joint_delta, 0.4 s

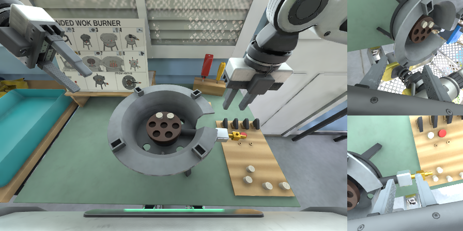R joints 101 52 -85 125 104 -97 78, 340 -172 257, 0 1 -100, -6 -100 -1, 36. L joints 105 68 -89 101 141 -96 35, 350 225 333, -33 -59 -73, 0 -78 63, 62. Torso joints 419. Base. Head 0 52. Camera 115 0 496, 61 0 -79, 0 -100 0

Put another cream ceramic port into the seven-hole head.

R425748478599413529332500 L500500500501500500500500 B500500500 E501499
